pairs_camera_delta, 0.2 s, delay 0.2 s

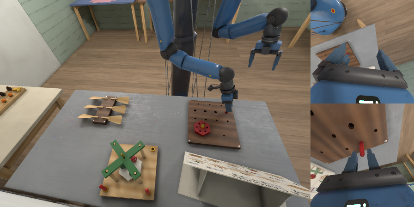R 420 21 817, 39 70 60, 41 -71 57, 31. L 560 -199 757, 17 76 62, 77 29 -57, 94. Base. Camera 721, -8 -65 -76

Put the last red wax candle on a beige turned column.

R: position x=+1 y=+12 z=+16 rotation rx=-0.1 ry=+0.1 rz=-0.1 | L: position x=+0 y=+0 z=+0 | base forward=+0 left=+0 turn_left=+0.0
